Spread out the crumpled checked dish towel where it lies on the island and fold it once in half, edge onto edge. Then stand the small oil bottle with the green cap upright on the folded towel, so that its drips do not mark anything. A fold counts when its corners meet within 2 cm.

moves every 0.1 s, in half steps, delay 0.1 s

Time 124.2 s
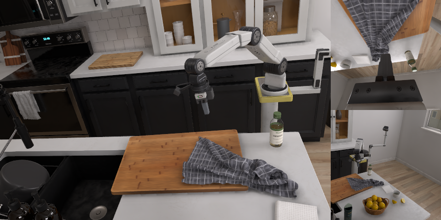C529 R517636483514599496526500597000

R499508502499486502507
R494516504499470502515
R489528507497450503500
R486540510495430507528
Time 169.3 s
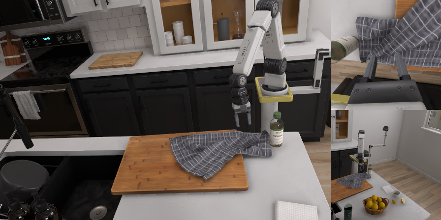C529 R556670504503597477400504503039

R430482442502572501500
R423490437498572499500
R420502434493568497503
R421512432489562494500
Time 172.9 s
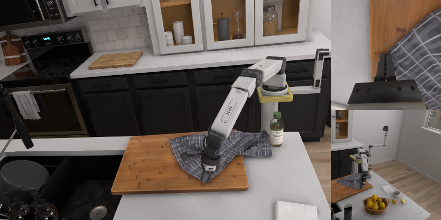C529 R504695452469595497490500600002

R499502502500502500500
R499494504
R498482506
R495468507
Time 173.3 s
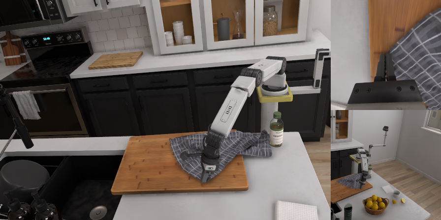C529 R504693453469595497491500600002

R497460509
R497466507
R498476506
R499488504
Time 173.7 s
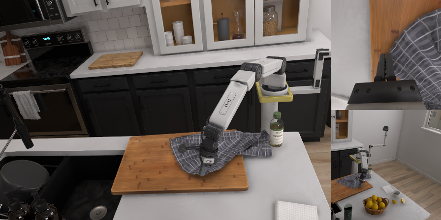C529 R504686454469595497491500600002

hold
hold
R492488505498496499500
R481474512498492499500
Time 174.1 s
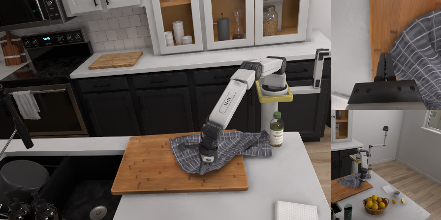C529 R503686455469595497491500600002

R468454522496486499500
R460442534497478497500
R452434548498474495500
R452434561500470496500
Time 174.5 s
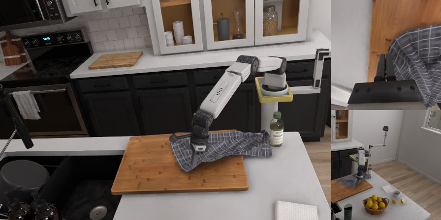C529 R495673462473596490476503597001

R453438574502468494500
R458446585507468494500
R460456590508468495500
R464464596510468495500
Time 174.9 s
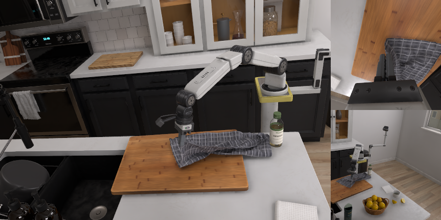C529 R485662479479597488454501589001

R469480601512464496500
R473498605513460494500
R478518605514460490500
R484534601512460490500
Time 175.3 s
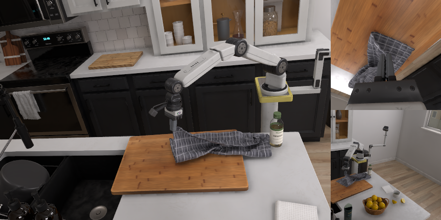C529 R479660502487599492432497573001

R489546588512462492500
R490552573509466493500
R492556557507472492500
R493560547507476494500
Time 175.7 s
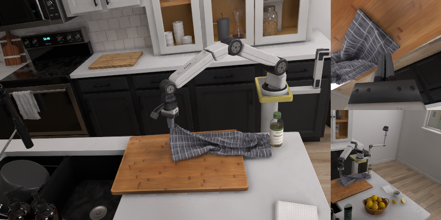C529 R477670517494600496417497555001

R492560538507478494500
R494562532505480493500
R495550524502484494500
R496534518501488496500
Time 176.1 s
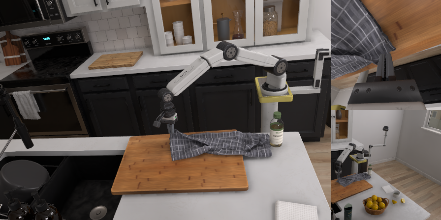C529 R476684525499600499409500541001

R497518507
hold
hold
hold
R500498500500498500516
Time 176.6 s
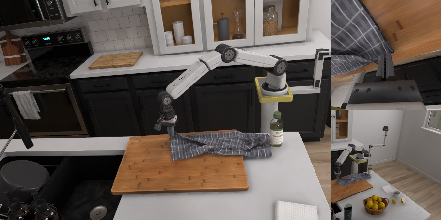C529 R476686526500600499408500538001

R500496500500500500500
R500496504497506503500
R499500508492514505500
R498500512486524508500
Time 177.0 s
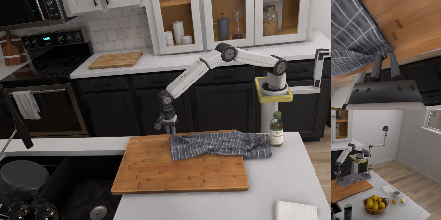C529 R476685527499600498409500541017

R499500515481532510500
R499500519475540514500
R498500523472544517504
R499496521475544514500
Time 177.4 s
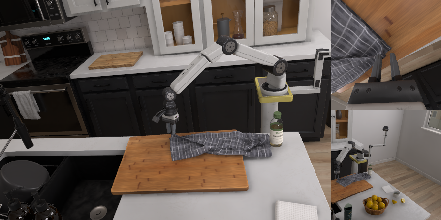C529 R475686530488598484422500562017

R505488515484538509511
R515474499501522496500
R524462488517504483500
R521464484520496482500
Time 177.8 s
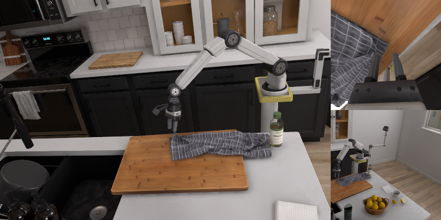C529 R478680531484597484437502578028

R516476491514496486500
R508488495507498492500
R503496499503500497503
hold
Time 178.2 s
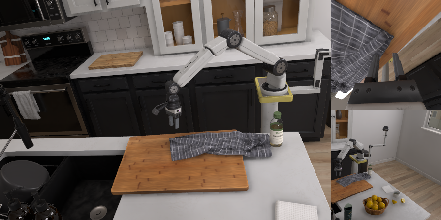C529 R480677530490599491436501577031

hold
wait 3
R506498496500486500500
R514498490502468501500
R523496483504448501500
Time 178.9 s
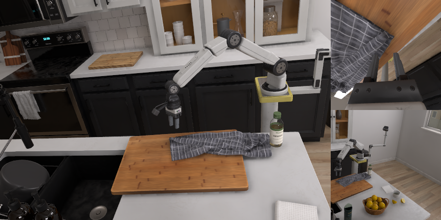C529 R481677530491599490433501574031

R531494480506430502500
R537492475506414502500
R540492472506404502500
R543494469507400503500
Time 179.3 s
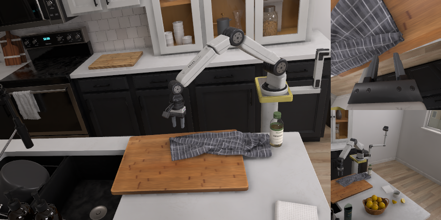C529 R488676525495599490403498525031

R543492469507398503500
R545492472507398503500
R542492473506398502503
R543492471506398502500
